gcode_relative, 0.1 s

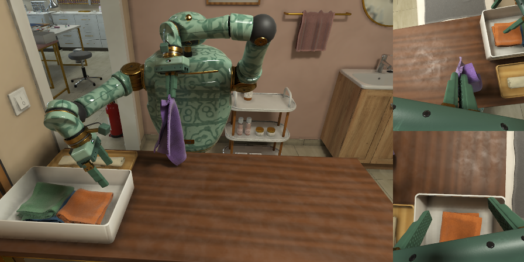R 564 -213 182, -5 38 -92, 97 24 4, 100. L 352 -34 349, 50 0 -87, -32 -93 -18, 4. Base. Camera 1153 98 686, -86 -5 -51, -6 100 0

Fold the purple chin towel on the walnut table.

T2 G91 G1 X0.0 Y0.0 Z0.0 A0.0 B0.0 C0.0 S1.3
